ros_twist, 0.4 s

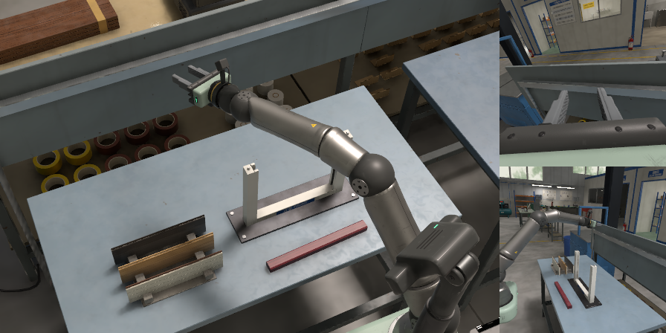R 806 339 1218, 89 41 -19, 39 -91 -10, 45. Base. Camera -431 686 2505, 55 -24 -80, -39 -92 1

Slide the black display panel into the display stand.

twist: {linear: {x: -0.038, y: 0.209, z: -0.119}, angular: {x: -0.22, y: -0.02, z: 0.66}}
gripper: {position: 0.045}
cmd_vel: {linear: {x: 0.000, y: 0.000}, angular: {z: 0.000}}
